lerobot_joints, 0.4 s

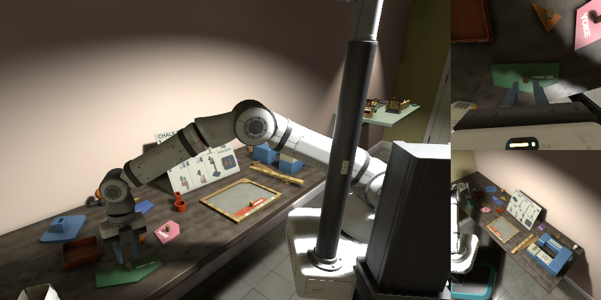R joints -101 58 63 0 59 65, -72 683 62, 0 0 -100, 59 -81 0, 30. Torso joints 549. Base. Camera -663 365 618, 93 7 -36, 8 -100 1
{"j1.pos": -101.0, "j2.pos": 58.0, "j3.pos": 62.8, "j4.pos": -0.2, "j5.pos": 59.3, "j6.pos": 65.1, "grip.pos": 27, "t1.pos": 549.1, "forward.pos": 0.0, "left.pos": 0.0, "turn_left.pos": 0.0}

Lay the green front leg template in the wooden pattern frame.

{"j1.pos": -101.0, "j2.pos": 59.1, "j3.pos": 62.9, "j4.pos": -0.2, "j5.pos": 58.2, "j6.pos": 65.1, "grip.pos": 27, "t1.pos": 549.1, "forward.pos": 0.0, "left.pos": 0.0, "turn_left.pos": 0.0}
